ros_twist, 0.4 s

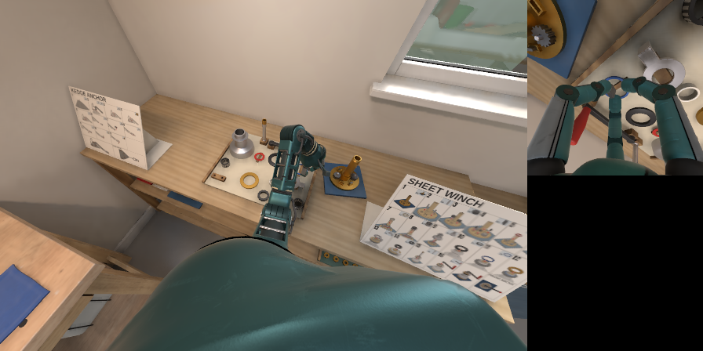R 454 -352 100, 11 -17 -98, 41 91 -11, 16, tips 0 -15 152, 16 9 152, -13 7 151. Base. Camera 98 -24 704, 53 -19 -83, -33 -94 0

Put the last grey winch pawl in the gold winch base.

twist: {linear: {x: -0.001, y: 0.000, z: 0.001}, angular: {x: 0.00, y: 0.00, z: 0.00}}
gripper: {position: 0.001}
thumb: {thumb_x: 0.000, thumb_y: 0.000, thumb_z: 0.000}
index: {index_x: 0.000, index_y: 0.000, index_z: 0.000}
middle: {middle_x: 0.000, middle_y: 0.000, middle_z: 0.000}
cmd_vel: {linear: {x: 0.000, y: 0.000}, angular: {z: -0.446}}
